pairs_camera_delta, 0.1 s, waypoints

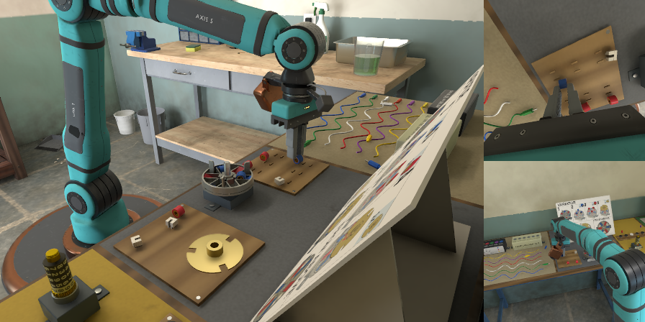R 119 -22 776, 2 89 45, -75 31 -58, 13. Camera 371, -3 -89 -45

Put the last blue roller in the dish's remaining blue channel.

position x=-21 y=-31 z=-27 rotation rx=+0.2 ry=+7.4 rz=+3.8 grip=-3
